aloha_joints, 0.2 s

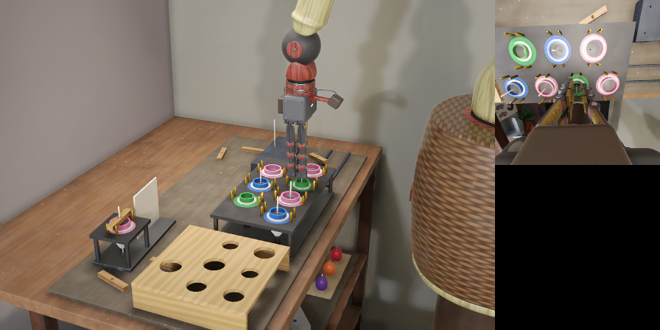R joints 2 13 49 101 0 18 -2, 459 -15 125, -2 0 -100, 1 -100 0, 16. Torso joints 419. Base. Camera 89 1158 687, 36 -84 -41, -92 -39 0
[0.036, 0.224, 0.853, 1.764, -0.006, 0.315, -0.035, 0.12, 0.419, 0.000, 0.000, 0.000]

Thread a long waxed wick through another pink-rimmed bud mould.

[0.070, 0.179, 0.816, 1.781, -0.006, 0.382, -0.069, 0.12, 0.419, 0.000, 0.000, 0.000]
